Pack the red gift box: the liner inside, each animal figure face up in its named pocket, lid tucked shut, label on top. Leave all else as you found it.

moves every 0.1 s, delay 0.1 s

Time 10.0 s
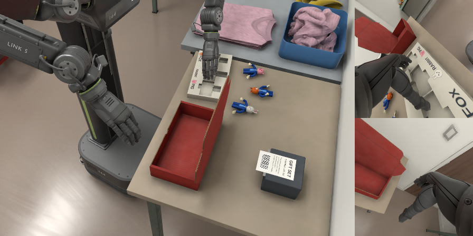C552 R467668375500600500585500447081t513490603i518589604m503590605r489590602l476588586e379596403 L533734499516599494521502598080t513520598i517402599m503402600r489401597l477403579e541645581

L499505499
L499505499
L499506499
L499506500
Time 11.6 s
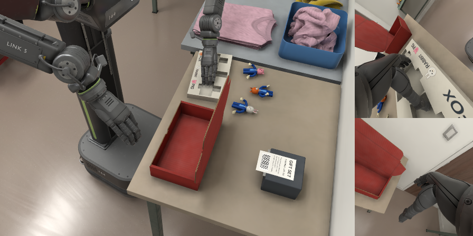C552 R467668375500600500585500447081t513490603i518589604m503590605r489590602l476588586e379596403 L532741498517598494522502598080t512520598i517402599m503401600r489401597l477403579e541651579

Lt503500501
hold
Lt502499501
Lt501499500
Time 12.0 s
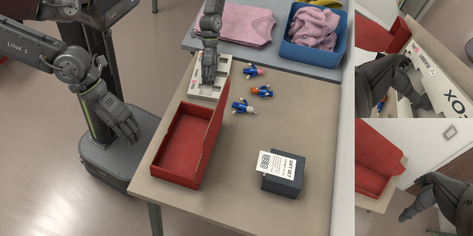C552 R467668375500600500585500447081t513490603i518589604m503590605r489590602l476588586e379596403 L532740498517598495522502597080t513520599i518402599m503402600r489401597l477403579e541650579

L500499501500500500500
L500497501t501499500
hold
hold
Lt499500500
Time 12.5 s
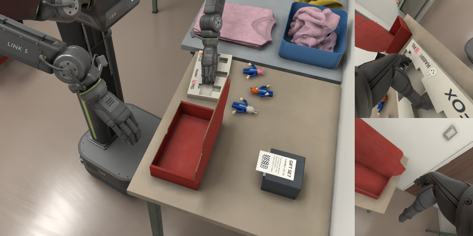C552 R467668375500600500585500447081t513490603i518589604m503590605r489590602l476588586e379596403 L533740498517598495522501597080t514519598i518402599m503402600r489401597l477403579e542650579

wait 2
Lt499496502i500505503m500505503r500506503l500505504
hold
Li500505503m500505503r500505503
Lt500498501i500505503m500505503r500504503l500505504
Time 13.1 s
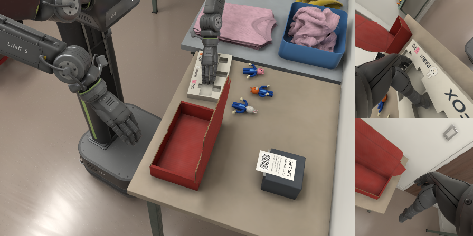C552 R467668375500600500585500447081t513490603i518589604m503590605r489590602l476588586e379596403 L533740498517598495522501598080t512516600i518406602m503406603r489406600l477408583e542650579

Lt500498501i500505503m500505502r500504502l500506504
Lt500498501i500506502m500506501r500506501
Lt500496502i500506502m500506501r500506500l500504502
Lr500506500l500504502
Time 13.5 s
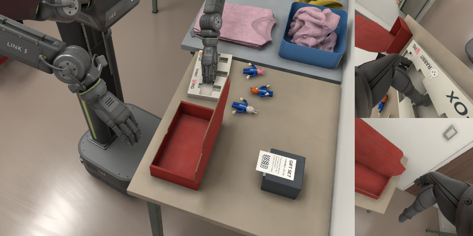C552 R467668375500600500585500447081t513490603i518589604m503590605r489590602l476588586e379596403 L532740498517598494522502597080t512514601i518411604m503410604r490412602l477414587e541649579

Lt500496502i500502501m500504501r500506500l500502501
Lt500501500i500502501m500506501r500501500l500498499
Li500503501l500498499
Li500499499m501505500
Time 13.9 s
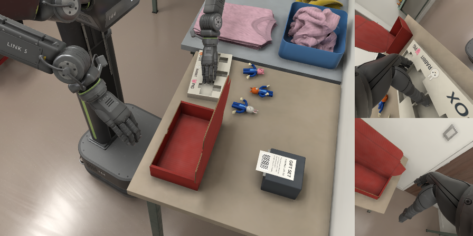C552 R467668375500600500585500447081t513490603i518589604m503590605r489590602l476588586e379596403 L532739497517598494522502597080t512514602i518412605m503413605r489415602l477415588e541649579

Lm501505500
Lm501505500l500496498
Lt501492503m500501501r500502501
Lt500485505i500504502m500503501r500503501l500498499
Lt500479505i500507502m500506501
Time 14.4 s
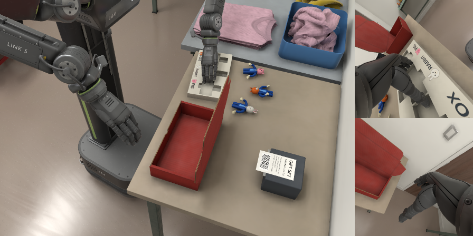C552 R467668375500600500585500447081t513490603i518589604m503590605r489590602l476588586e379596403 L532739497517598494522502597080t512515602i518411604m503415605r490415602l476412586e541649579

Lt501479504i500508502m500508500r500504501l500501501
hold
Lt501481504
L499495500
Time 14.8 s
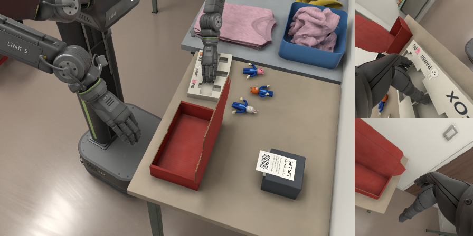C552 R467668375500600500585500447081t513490603i518589604m503590605r489590602l476588586e379596403 L532739498517598494522502597080t512511603i518413604m503414605r489414602l476412586e541649579

L499483500
L497470495
L494462487500501500500
L489460473t498482504m501508501
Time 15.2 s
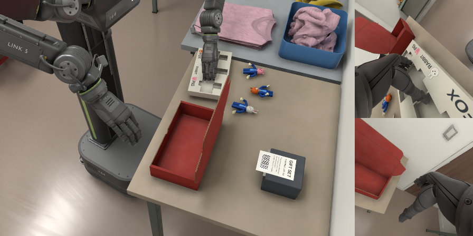C552 R467668375500600500585500447081t513490603i518589604m503590605r489590602l476588586e379596403 L532733497517598495522502597080t514511603i518413604m503414605r489415602l476413586e542646580

L483464459500502500500
L479468447500502500500
L477473441500503500500
L476476439500503500500
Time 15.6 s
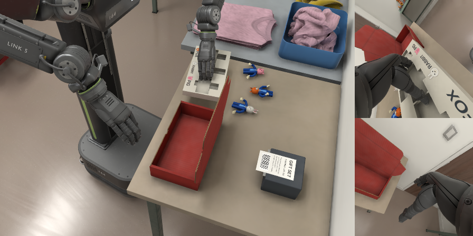C552 R467668375500600500585500447081t513490603i518589604m503590605r489590602l476588586e379596403 L527722483517598495524501597080t513511603i518413604m503414605r489414602l476413586e546642571

L475480438499503500500e509497433
L475483437499503500500t498483504m500509501r501504501
L475485437
L476487436499503500500
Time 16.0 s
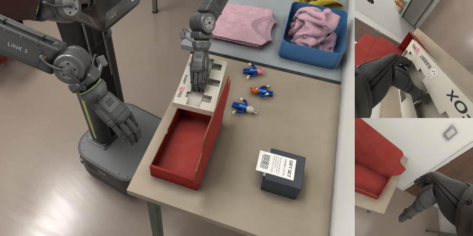C552 R467668375500600500585500447081t513490603i518589604m503590605r489590602l476588586e379596403 L519716462517598494527501596080t512511603i518413604m503414605r490415602l476413586e550640550

L476489435
L478492435499503500500
L479494434499503500500
L481497434499503500500
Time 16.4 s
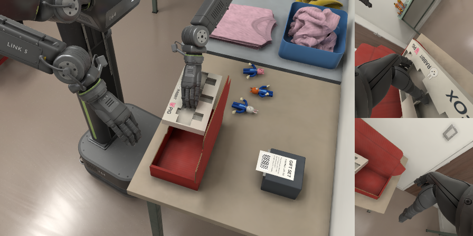C552 R467668374500600500585500447081t513490603i518589604m503590605r489590602l476588586e379596403 L512713440516599494530501595080t512511603i518413604m503414606r490415602l476413586e547639527

L482500434498503500500
L486503440
L490504449498502500500
L494504464
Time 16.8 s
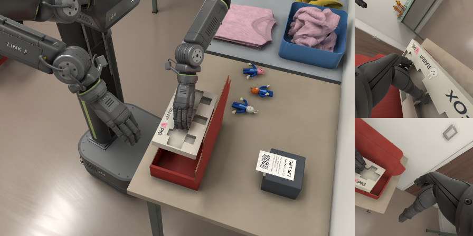C552 R467668374500600500585500447081t513490603i518589604m503590605r489590602l476588586e379596403 L506713418516599493533501594080t512511603i518413604m503414606r490415603l476413586e538639507

L498502481e488508485
hold
hold
hold
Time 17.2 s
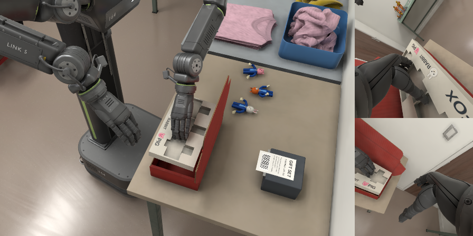C552 R467668374500600500585500447081t513490603i518589604m503590605r489590602l476588586e379596403 L505714411516598493534502594080t512511603i518413604m503414606r490415603l476413586e533641500

hold
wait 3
L500499502
L500500503
hold
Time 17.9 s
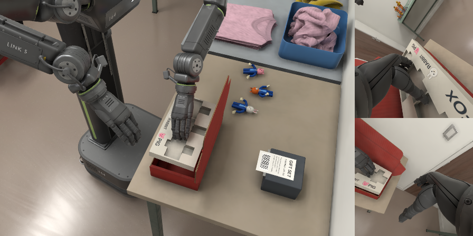C552 R467668374500600500585500447081t513490603i518589604m503590605r489590602l476588586e379596403 L505714411516598492534502594080t512511603i518413604m503414606r490415603l476413586e533642500

L500499502
hold
hold
hold
L504509501t499484503i500507502m499509500r500503500e498511499
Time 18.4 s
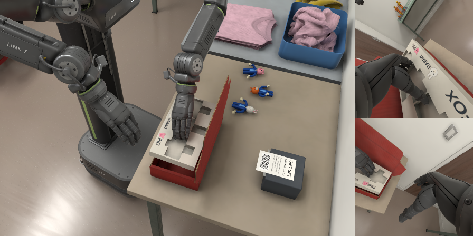C552 R467668374500600500585500447081t513490603i518589604m503590605r489590602l476588586e379596403 L505714411516598492534502594080t512511603i518413604m503414606r490415603l476413586e533642500

L508518500500501500500e497519500
L510527500e496527502
L508530500e494533503
L506533501e492536503
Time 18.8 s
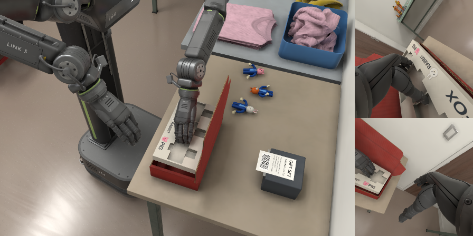C552 R467668374500600500585500447081t513490603i518589604m503590605r489590602l476588586e379596403 L508720411515599492535502594080t512511603i518413605m503414605r490415602l476413586e533646500

L504535501e489532499
L503534501e488521494
L502531501t499484504r500504501e488511491
L502524500e490504491
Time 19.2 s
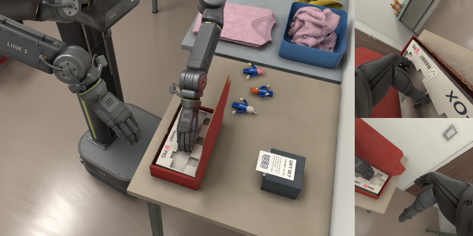C552 R467668375500600500585500447081t513490603i518589604m503590605r489590602l476588586e379596403 L509732410515599492535502594080t512511603i518413605m503414605r490415602l476413586e530657501

L501518501e492503493
L501510501
hold
hold
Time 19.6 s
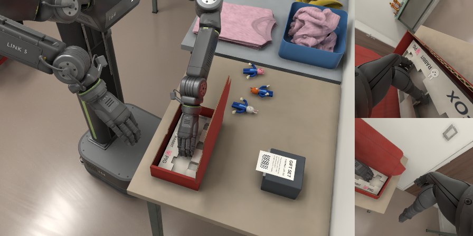C552 R467668374500600500585500447081t513490603i518589604m503590605r489590602l476588586e379596403 L510738410516598492535502594080t512512603i518414605m503415605r489416602l476413586e527658498

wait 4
L498499502
hold
hold
hold
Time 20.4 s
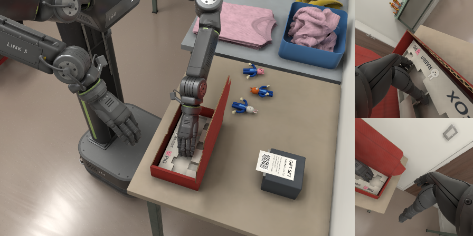C552 R467668374500600500585500447081t513490603i518589604m503590605r489590602l476588586e379596403 L510738410516598492535502594080t512512603i518414605m503415605r489416602l476413586e527658498

hold
L500500501t499492503i500503501m500504501r500501500
Lt499500500i500501500m500500501r500500501
Lt500501500i500499500m500499500r500499500l500499499
Lt500501500i500498500m500498500r500499500l500498499
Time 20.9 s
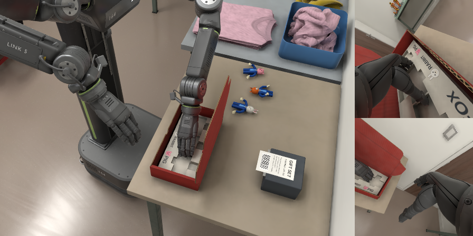C552 R467668374500600500585500447081t513490603i518589604m503590605r489590602l476588586e379596403 L510738410516598492535502594080t512513602i518413605m503414606r489415602l476413586e527658498

Lt500501499i500498499m500498499r500498500l500497498
L499499502t500502499i500498499m500497499r500497500l500497498
Lt500506496i500492496m500493497r500492497l501496497
Lt501503498i500491495l500497498
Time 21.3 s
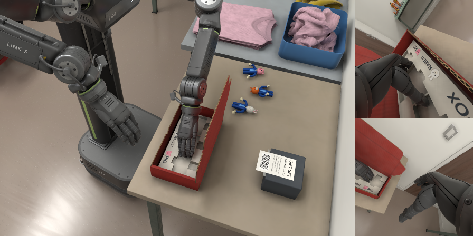C552 R467668374500600500585500447081t513490603i518589604m503590605r489590602l476588586e379596403 L510738410516598492535502594080t512515601i518412605m502412605r489412602l476411585e527658498

Lt501500500i500493496m501496498
Lt502498501i500497498
L499494502i500499499
L497484503t500499500e506497505
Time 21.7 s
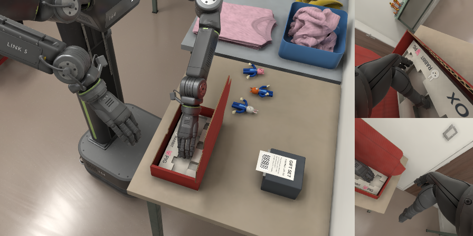C552 R467668374500600500585500447081t513490603i518589604m503590605r489590602l476588586e379596403 L510738410516598492535502594080t513517600i518407603m503406603r489405600l477408583e527658498

L495469504t499499500e511486506
L492454505i500497498
L491446506
L491447506
